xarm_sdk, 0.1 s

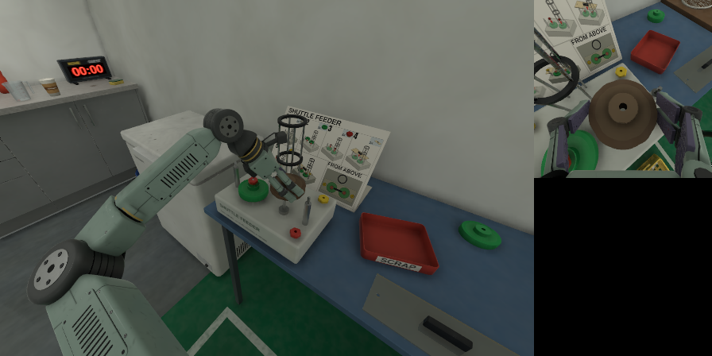R 671 -233 148, -3 -65 -76, -100 5 0, 98. Base. Camera 239 -27 515, 76 -25 -59, -31 -95 0
arm.set_servo_cartesian([670.6, -232.9, 148.1, -179.8, -40.2, -92.9])
arm.set_gripper_position(694)
base.move(0.0, 0.0, 0.0)

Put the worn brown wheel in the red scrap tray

arm.set_servo_cartesian([665.3, -261.7, 175.1, -178.8, -39.4, -91.0])
arm.set_gripper_position(598)
base.move(-0.1, 0.0, 0.0)
